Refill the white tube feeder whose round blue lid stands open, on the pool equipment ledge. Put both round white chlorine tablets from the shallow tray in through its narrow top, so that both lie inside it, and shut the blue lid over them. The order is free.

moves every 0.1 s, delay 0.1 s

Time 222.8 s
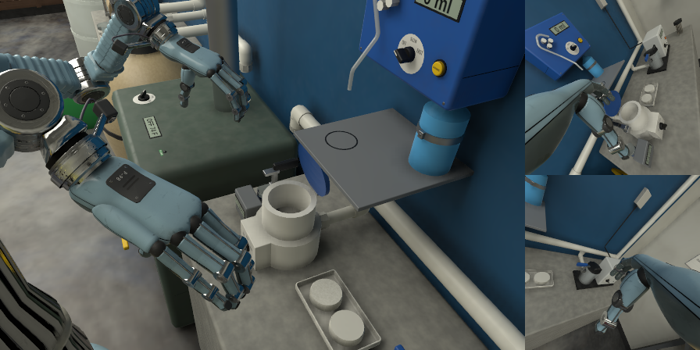C540 R482604327500600500593500462108t516523626i525655627m507655627r489656622l472656603e394569287 L475618442500600500408500538108t516477626i525345627m506345627r489344622l472344603e392623482

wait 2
Lr500512503l500503502
Lr499547501l502530515
Li501500500r500578477l507571508
Lr502572450l509585471
Lr502539454l504555448
Lr502511475l501519460
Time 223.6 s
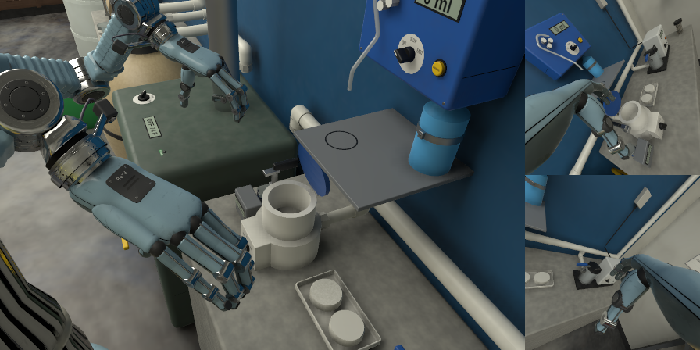C540 R482604327500600500593500462108t516523626i525655627m507655627r489656622l472656603e394569287 L475618442500600500408500538108t516477626i526345627m506345627r489432587l479433595e392623482

Ll500501481
Lt500501499r500501497l501501493
Lt500500499l501500496
Lt500499500i500501500m500501500l501500498
L504501492t500493502i500512500m500512500l501500499
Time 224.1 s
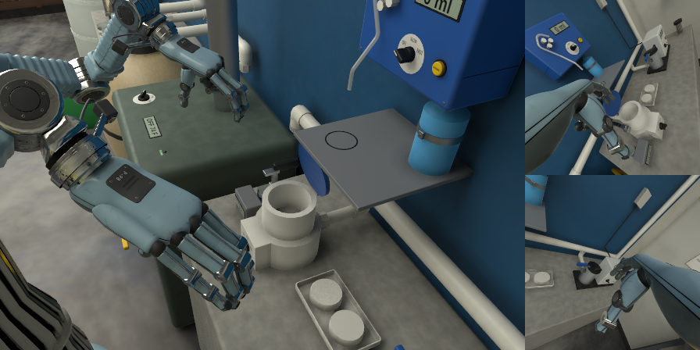C540 R482604327500600500593500462108t516523626i525655627m507655627r489656622l472656603e394569287 L475618442500600500408500538108t516476626i526345627m506345627r490437572l479439564e392623482

L510504480500499499500t500491502
L516506468500498498500t500490500i500511500m500511500
L521508460499498498500t500493499
L523509455499498498500t500497499
L524509454499497497500
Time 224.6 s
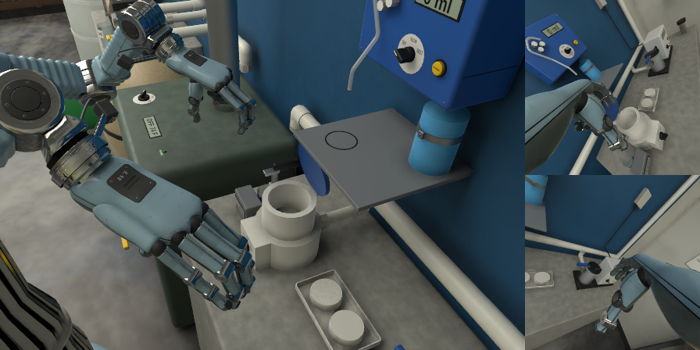C540 R482604327500600500593500462108t516523626i525655627m507655627r489656622l472656603e394569287 L481621430501600500407501536089t516465627i526359628m506359627r490437572l479439563e400623478

L524509453499497497500
L524509453498498497500t500497499e527509468
L524509453499498497500
L524509452499498497500t500498500
L524509453499499497500t500499500i500501500m500502500r500500499l501500499
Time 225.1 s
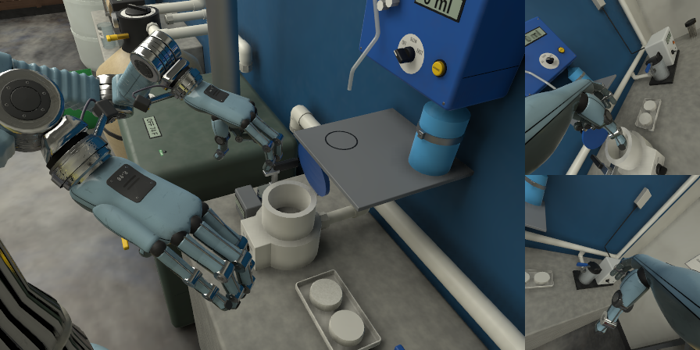C540 R482604327500600500593500462108t516523626i525655627m507655627r489656622l472656603e394569287 L495626405505600499405505531087t516463627i526360628m506360627r490437572l479439563e415625463

L523509454499499498500t500497500i500503500m500503500r500500497l501500497
L522509458499499498500t500499500i500500499m501500500r500499500l501500500
L519508462499499498500i500499500m500499500r500500501
L515506469t500501500
R499499500 L512505475m500499500
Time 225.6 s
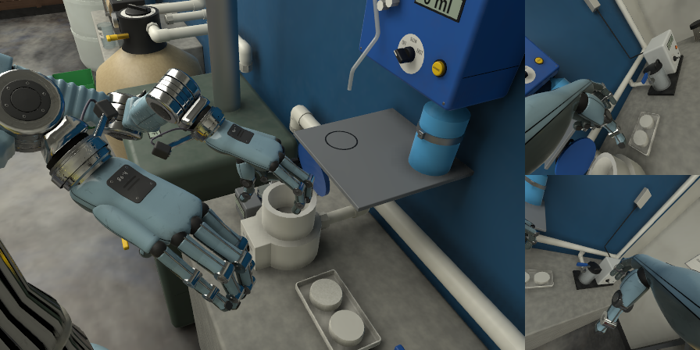C540 R482604327500600500593500462108t516523626i525655627m507655627r489656622l472656603e394569287 L507631381507600498405507529084t516461627i526361627m507361627r491437571l479439563e426626444

L508503484
hold
L500500499
hold
hold
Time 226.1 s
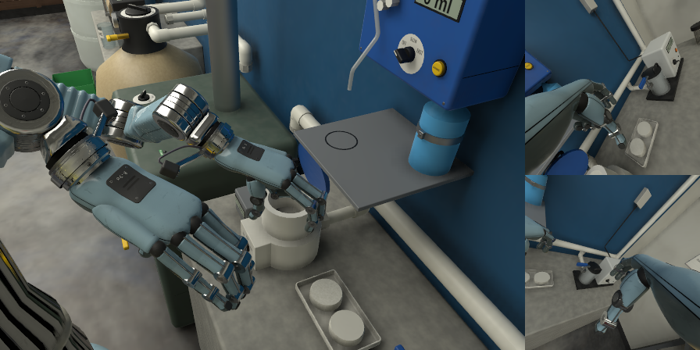C540 R482604327500600500593500462108t516523626i525655627m507655627r489656622l472656603e394569287 L511632374508600498405508529085t516462627i526360627m507360627r491437572l480439563e428626437

R499502499 L500502500
R499506500e499502499 L500506500e500509498
R500512500e500506499 L500512500e500516497
R501518500e500511499 L500518500e500521497
R500522500e501514499 L500522500e499524498
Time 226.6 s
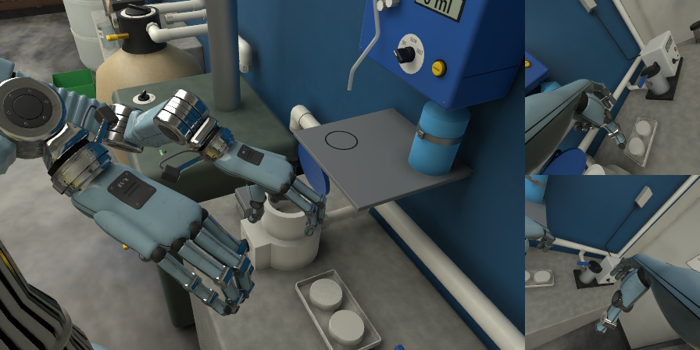C540 R481608327500600500593500462108t516523626i525655627m507655627r489656622l472656603e394570286 L511635374508600497405508529085t516462627i526360627m507360627r491437572l480439563e428630437

R499526500e501518498 L499526499e499526498
R500522500e501518498 L500523499e500525498
R500521500e502518498 L500522500e501524498
R500521500e502518498 L500521501e501523499
R499520500e502518498 L499519500e502522499
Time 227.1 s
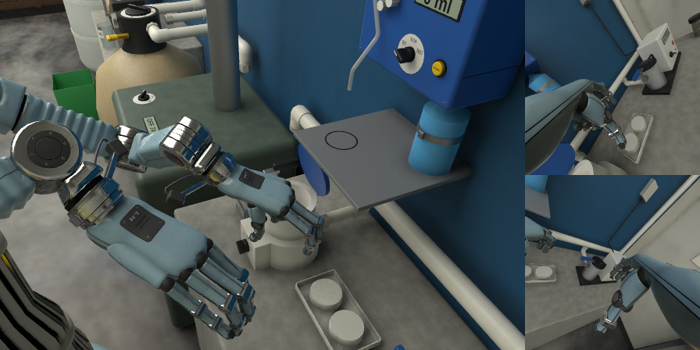C540 R482620327500600500593500462108t516523626i525655627m507655627r489656622l472656603e394580286 L511648374508600497405508529085t516462627i526360627m507360627r491437572l480439563e428643436

R499519500e502518498 L499519500e502522499
R500520500e503519498 L500521500e502523499
R500521500e503519498 L500522500e502524498
R500521500e503519498 L500521500e502524498
R500520500e503519498 L500519500e503523499
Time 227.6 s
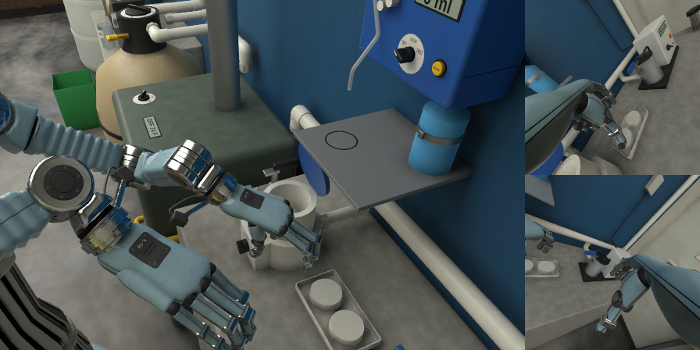C540 R482632327500600500593500462108t516523626i525655627m507655627r489656622l472656603e395590284 L511660374508600497405508529085t516462627i526360627m507360627r491437572l480439563e429656435

R499520500e503519497 L499520500e503523499
R499520500e503520497 L499520500e502524499
R500520500e503519497 L500520500e502524498
R500520500e504518497 L500520500e503523498
R499518500e503518497 L499518500e503523498
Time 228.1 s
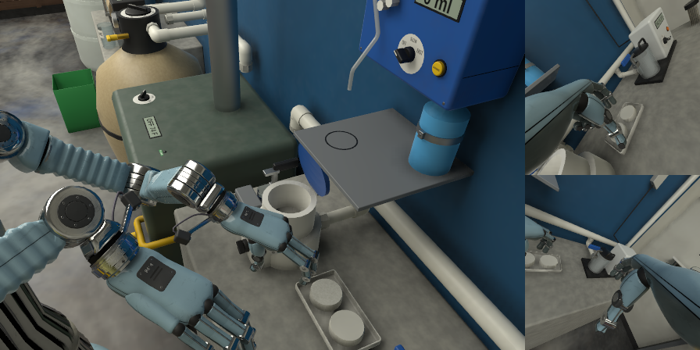C540 R482643327500600500593500462108t516523626i525655627m507655627r489656622l472656603e397601283 L511671374508600497405509529085t516462627i526360627m507360627r491437572l480439563e430669435

R499514500e503516497 L499514500e505521498
R499508500e502510498 L499508500e505515498
R499502500 Le503507498
L500498500
L499499500
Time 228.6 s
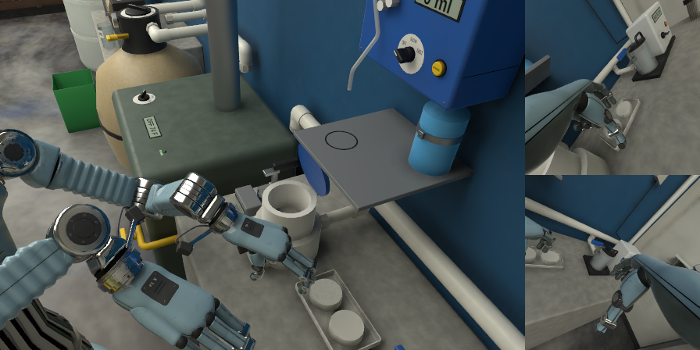C540 R482649327500600500593500462108t516523626i525655627m507655627r489656622l472656603e398607282 L511677374508600497405508529085t516462627i526360627m507360627r491437572l480439563e432678434

hold
hold
L510504504
R499500500 L521508509
L530512514
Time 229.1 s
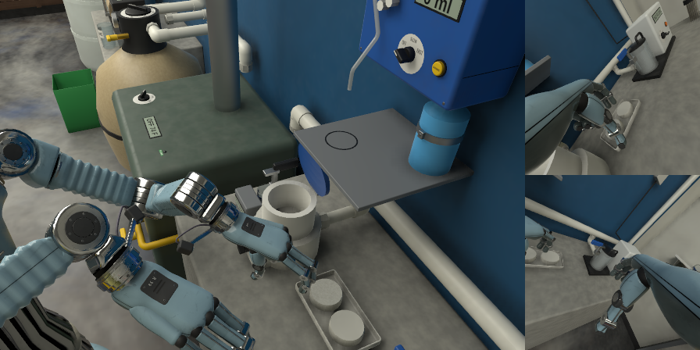C540 R481649327500600500593500462108t516523626i525655627m507655627r489656622l472656603e398607282 L513678375508600498405508529085t516462627i526360627m507360627r491437572l480439563e432678434

L535515516
L536517517
L534518516
L529519514
L524518511
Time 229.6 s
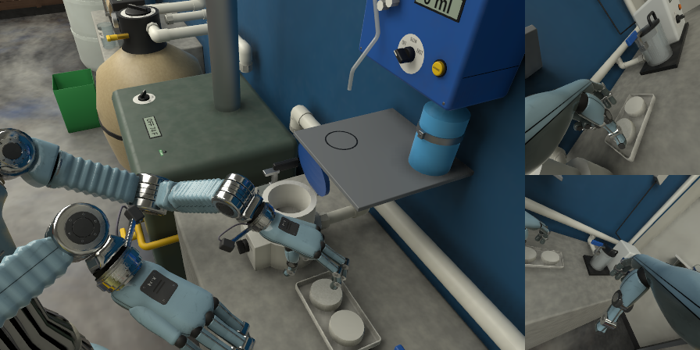C540 R481649327500600500593500462108t516523626i525655627m507655627r489656622l472656603e398607282 L531686383507600498405507529085t516462627i526360627m507360627r491437572l480439563e435674434

L517517508
L512515505
L506509502
hold
hold
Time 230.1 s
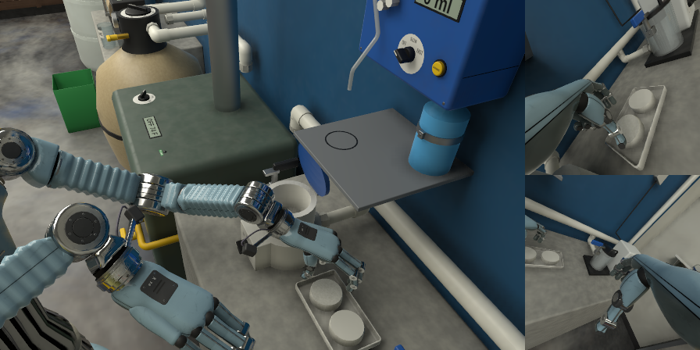C540 R482649327500600500593500462108t516523626i525655627m507655627r489656622l472656603e398607282 L540694386508600497405508529085t516462627i526360627m507360627r491437572l480439563e436673432

hold
L502509500500500499500
L504518501
L503522501
L501521500
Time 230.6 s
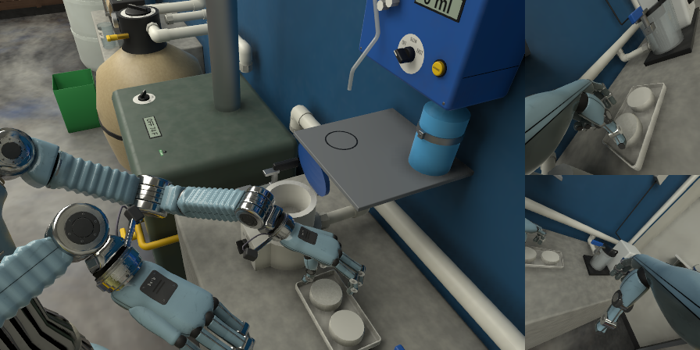C540 R481649327500600500593500462108t516523626i525655627m507655627r489656622l472656603e398607282 L540698387509600497405509529085t516462627i526360627m507360627r491437572l480439563e435674431

L500518500
L499515500
L498511500
L497508501
L497506501
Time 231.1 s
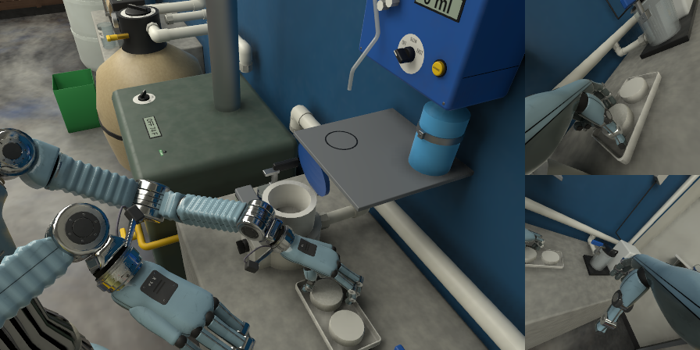C540 R481649327500600500593500462108t516523626i525655627m507655627r489656622l472656603e398607282 L541707387509600497405509529085t516462627i526360627m507360627r491437572l480439563e433677430

L498507501
hold
hold
hold
Lt500488501i500512500m500512500
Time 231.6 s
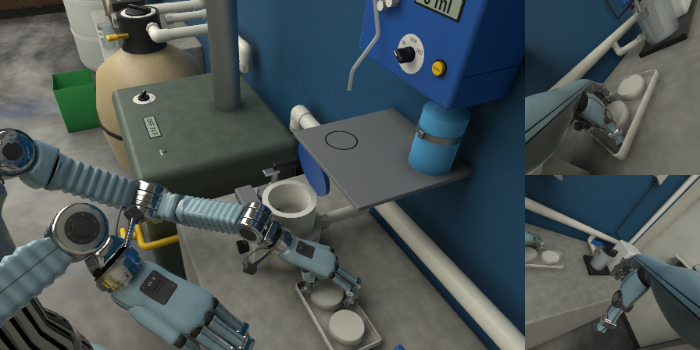C540 R481649327500600500593500462108t516523626i525655627m507655627r489656622l472656603e398607282 L540709387509600497405509529085t516462627i526360627m507361627r491437572l480439563e433678431

hold
Lt500499500i500499500m499500500
Lt500496501i499501501m500502500r500500498l501500498
Lt500491501i499506501m500506500r500500496l501500496
Lt500486502i499510501m500510500
Lr500500496l501500496
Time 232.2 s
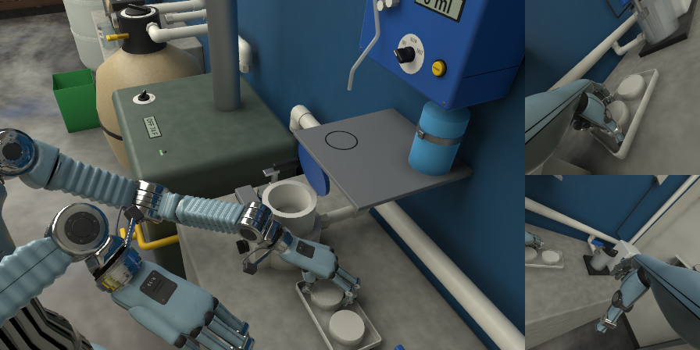C540 R481649327500600500593500462108t516523626i525655627m507655627r489656622l472656603e398607282 L540709387509600497405509529077t516458628i526365628m507365627r491438569l480439560e433678431

Lt500487501i499510501m500510500r499500496l501500497
Li499510500r499500496l500500497
Lm500510499r499500496l500500497
Lt501488500r500500496l500500497
L500502500
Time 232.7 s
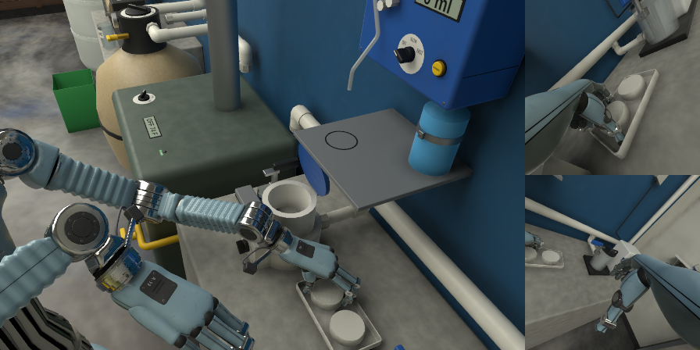C540 R481649327500600500593500462108t516523626i525655627m507655627r489656622l472656603e398607282 L540709387509600497405509529074t516456628i526366628m507365627r491438563l479439555e433678431

L500501500m500510500r500499497l500499497
L500494500
L499485500
L497471498500500498500r499498499l501500498
L492458497500501497500
L488452496500503496500
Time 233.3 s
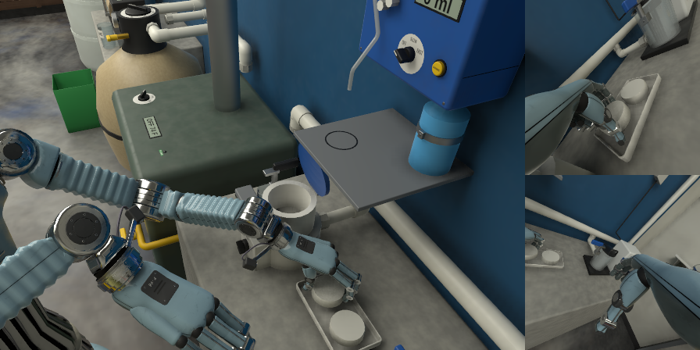C540 R482649327500600500593500462108t516523626i525655627m507655627r489656622l472656603e398607282 L539703387509600498405510529075t516456628i526365628m506365628r491437559l478438551e433677432

L484450497500504495500
L480451501500505494500
L476452506500506493500
L474456515500507492500
L474463525500507492500
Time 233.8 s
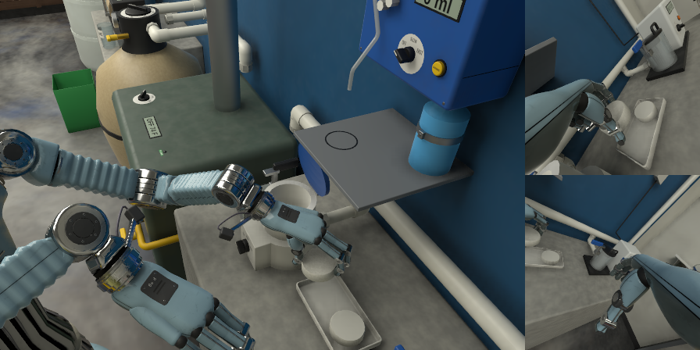C540 R482649327500600500593500462108t516523626i525655627m507655627r489656622l472656603e398607282 L531677387520598497409520536075t516456628i526365628m506365628r490436558l478438551e432674440

L476470535500507492500
L479477543500506493500
L484483547500505494500
L489489548500504495500
L494494544500503497500
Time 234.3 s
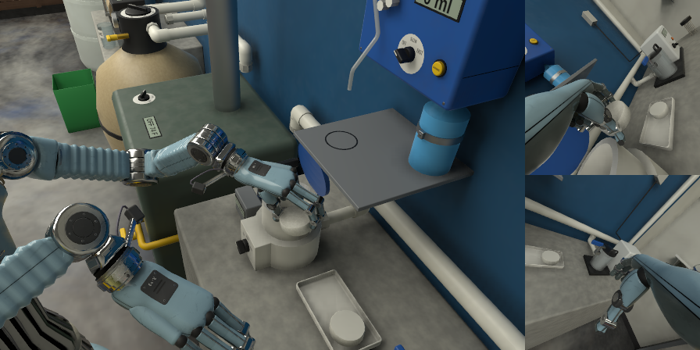C540 R482649327500600500593500462108t516523626i525655627m507655627r489656622l472656603e398607282 L520662406534594494417533546075t516456628i526365628m506365628r490436558l478438551e421673460

L498498539500502498500
L501499532
L502500524
L502500515
L500500507
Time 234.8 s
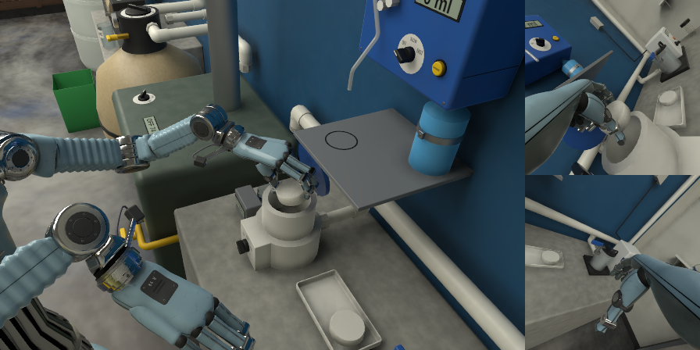C540 R482649327500600500593500462108t516523626i525655627m507655627r489656622l472656603e398607282 L519661425537593492420536548075t516456628i526365628m506365628r490436558l478438551e413671470

hold
hold
hold
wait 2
L499498499
hold
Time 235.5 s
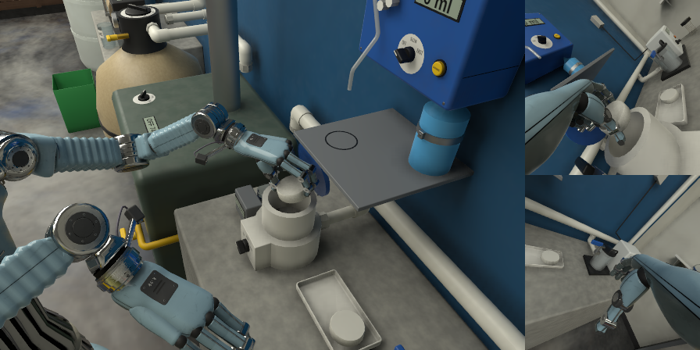C540 R481649327500600500593500462108t516523626i525655627m507655627r489656622l472656603e398607282 L519662427537593493420536548075t516456628i526365628m506365628r490436558l478438551e413670470

hold
hold
L500506501
L501513502499501499500
L500518501
L500517501500500500500
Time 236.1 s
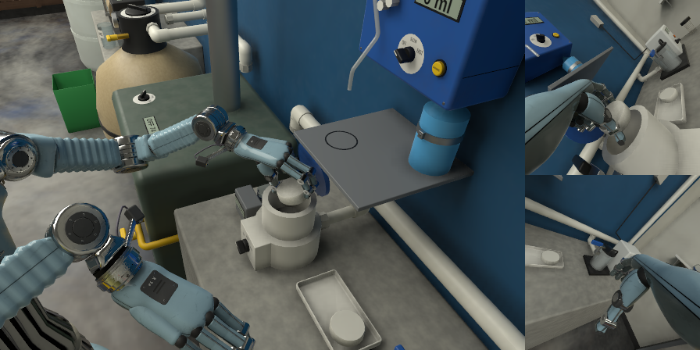C540 R482649327500600500593500462108t516523626i525655627m507655627r489656622l472656603e398607282 L520664427537592492420536549075t516456628i526365628m506365628r490436558l478438551e412672470

L500514500
L499510499
L499506500
hold
hold
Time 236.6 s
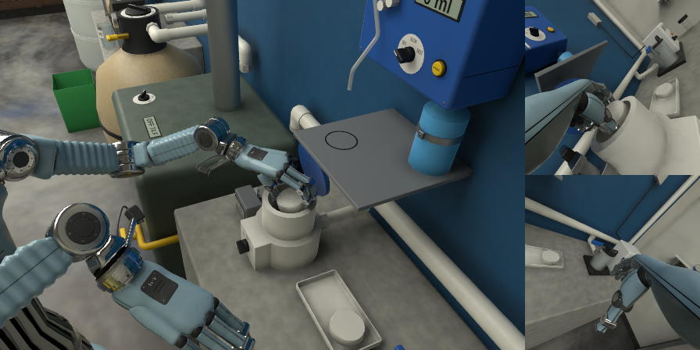C540 R482649327500600500593500462108t516523626i525655627m507655627r489656622l472656603e398607282 L520671427537592492420536548075t516456628i526365628m506365628r490436558l478438551e409675469

hold
Lt500494501i499506501m500506500r500499500
Lt499500500i500500501m500500501r500500501l500500501
Lt500502500i500498500m500498500r500501500l500500501
Lt500504500i500496500m500496500r499500500l500500499
Lr500500499l500500499
Lt500503499r500502504l502502503
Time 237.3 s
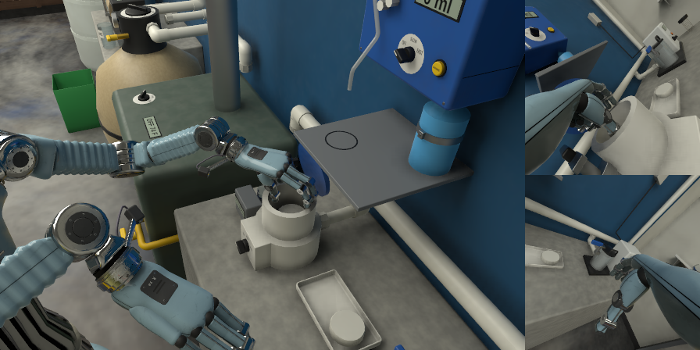C540 R481649327500600500593500462108t516523626i525655627m507655627r489656622l472656603e398607282 L520671427537592492420536549081t516459628i526361628m506361628r490437558l478438551e409675469

Lm500500499r500501509l501501504
Ll502501508
L499496499
L498489497i500500499r500500503l501499504
L498481495r500500503l501500502
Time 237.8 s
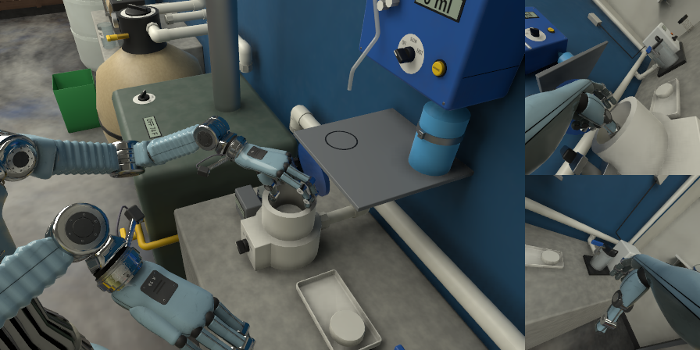C540 R482649327500600500593500462108t516523626i525655627m507655627r489656622l472656603e398607282 L519670427537592492420536549084t516461627i526360628m506361627r490438567l479439559e409675469

L497476494r500500503l501500502
L495478488r500499502l501500502
L493484479500500501500r500499502l501500502
L492492469500499503500
L493498463500499504500
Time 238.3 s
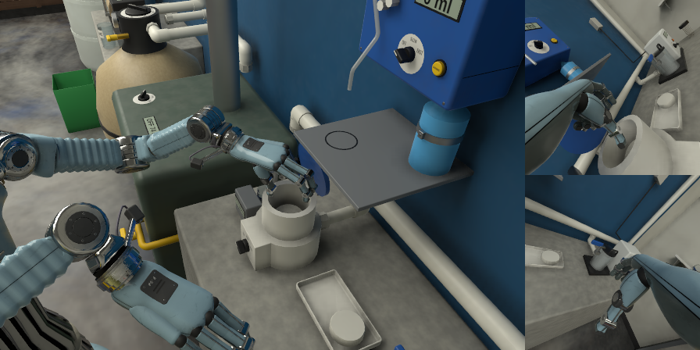C540 R481649327500600500593500462108t516523626i525655627m507655627r489656622l472656603e398607282 L517660420536593492420535548084t516461627i526360627m506361627r491437571l480439562e413671469

L496504458500499504500
L500509455500498505500e520506474
L506513454500498506500
L513517455500498506500
L520521460501497507500
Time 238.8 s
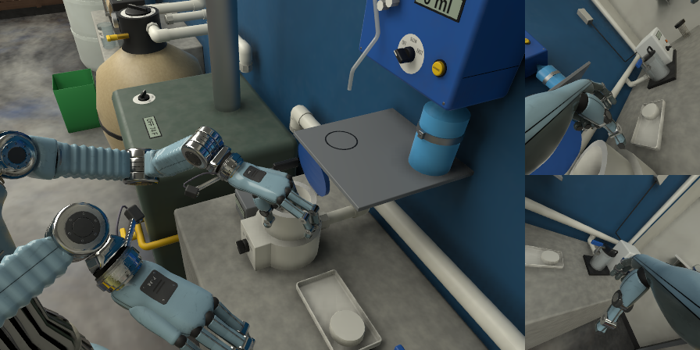C540 R481649327500600500593500462108t516523626i525655627m507655627r489656622l472656603e398607282 L517665396527596494415527545084t516461627i526360627m506361627r491437572l480439563e423672458

L526523465501497507500
L530525469500497507500
L532527472500497506500
L533528475500498505500
L534528477500498504500
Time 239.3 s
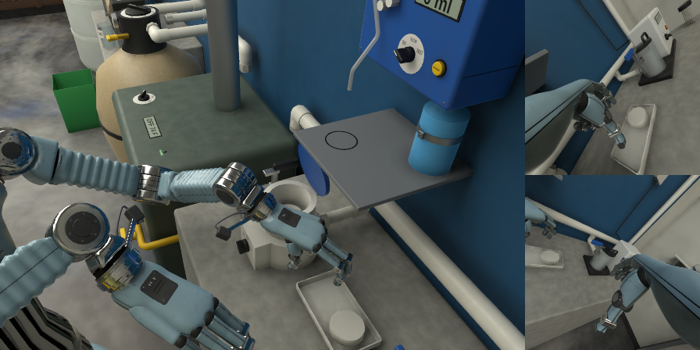C540 R481649327500600500593500462108t516523626i525655627m507655627r489656622l472656603e398607282 L532679378513599496410514541084t516461627i526360627m506361627r491437572l480439563e436670438

L531526479500498503500
L526523481500499502500
L520519484
L516516487500499499500
L511511492
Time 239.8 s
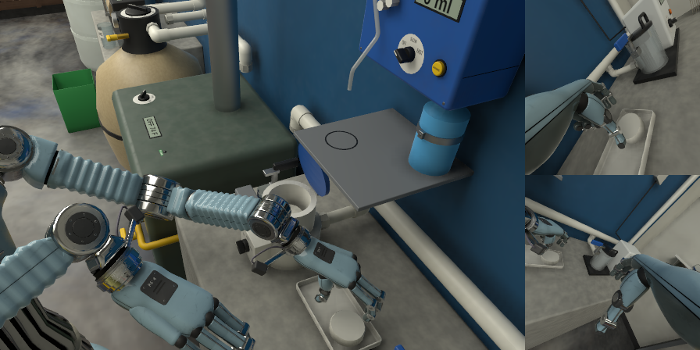C540 R482649327500600500593500462108t516523626i525655627m507655627r489656622l472656603e398607282 L546691367507600497408508539084t516461627i526360627m506361627r491437572l480439563e443664420

hold
hold
L500500501500500500500
hold
hold
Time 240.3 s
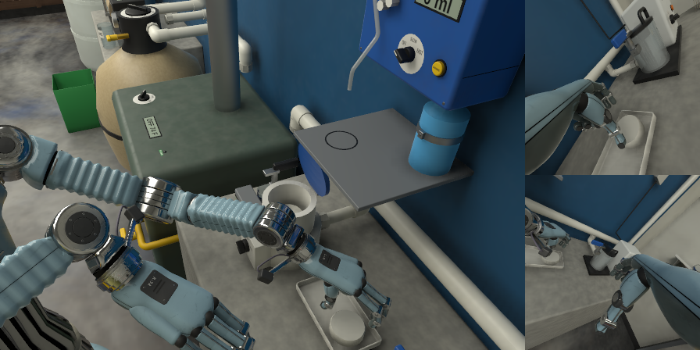C540 R481649327500600500593500462108t516523626i525655627m507655627r489656622l472656603e398607282 L548693366508600497408508539084t516461627i526360627m506361627r491437572l480439563e444663416

L502509500
L504519500
L503523500
L501522501500499499500
L500519501
